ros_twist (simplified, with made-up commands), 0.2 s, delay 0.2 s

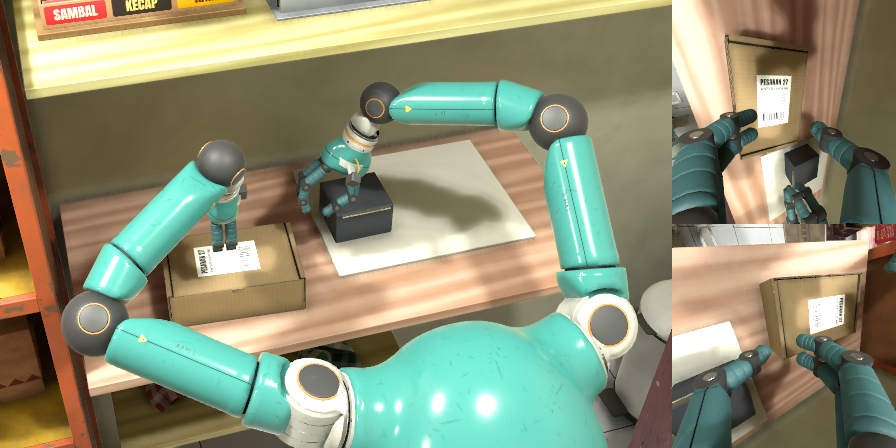R 531 71 1047, 4 46 -89, 17 87 46, 27, tips 0 -23 145, 12 21 146, -12 21 146. L 506 257 1080, 45 -6 -89, 88 -11 46, 58, tips 0 38 146, 12 -37 147, -12 -37 147. Base. Camera -741 518 2194, 70 -27 -66, -34 -94 2

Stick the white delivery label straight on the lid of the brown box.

finished: true
